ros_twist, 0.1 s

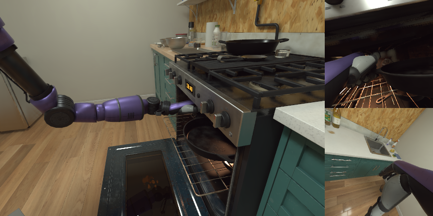R 722 119 843, 0 0 -100, 100 0 0, 168, tips 26 -18 216, 37 182 218, 7 183 219, -22 184 213, -49 181 180. L 535 1060 242, 71 12 -70, -46 -66 -59, 0, tips 95 -175 136, 38 -73 132, 9 -81 118, -22 -85 111, -51 -85 111. Camera 795 250 748, -52 74 -43, 83 55 -5

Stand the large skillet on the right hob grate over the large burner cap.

right_twist: {linear: {x: 0.000, y: 0.000, z: 0.000}, angular: {x: 0.00, y: 0.00, z: 0.00}}
right_gripper: {position: 0.168}
right_thumb: {thumb_x: 0.000, thumb_y: 0.000, thumb_z: 0.000}
right_index: {index_x: 0.000, index_y: 0.000, index_z: 0.000}
right_middle: {middle_x: 0.000, middle_y: 0.000, middle_z: 0.000}
right_ring: {ring_x: 0.000, ring_y: 0.000, ring_z: 0.000}
right_little: {little_x: 0.000, little_y: 0.000, little_z: 0.000}
left_twist: {linear: {x: 0.009, y: -0.015, z: 0.016}, angular: {x: -0.41, y: -0.20, z: 0.06}}
left_gripper: {position: 0.000}
left_thumb: {thumb_x: 0.000, thumb_y: 0.000, thumb_z: 0.000}
left_index: {index_x: 0.000, index_y: 0.000, index_z: 0.000}
left_middle: {middle_x: -0.002, middle_y: 0.015, middle_z: -0.011}
left_ring: {ring_x: -0.001, ring_y: -0.005, ring_z: -0.011}
left_little: {little_x: 0.000, little_y: -0.001, little_z: -0.015}
